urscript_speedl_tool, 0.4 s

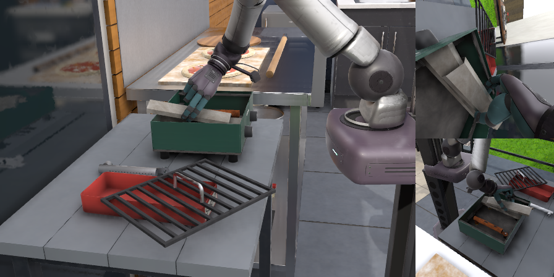R -63 413 1231, -60 79 12, -19 1 -98, 51, tips 15 14 124, 24 80 125, 7 80 125, -10 42 56, -22 42 51. Base. Camera 1345, -1 37 93, 100 4 0

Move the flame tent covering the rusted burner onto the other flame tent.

speedl(in_tool([-0.048, -0.015, -0.070, 0.00, 0.00, 0.00]), a=5)
rq_move(80)
set_thumb([-0.002, -0.052, 0.003])
set_index([0.000, 0.036, 0.000])
set_middle([0.000, 0.039, 0.002])
set_ring([0.000, -0.003, 0.006])
set_little([-0.002, 0.002, 0.003])
set_base([0.000, 0.000, 0.000])
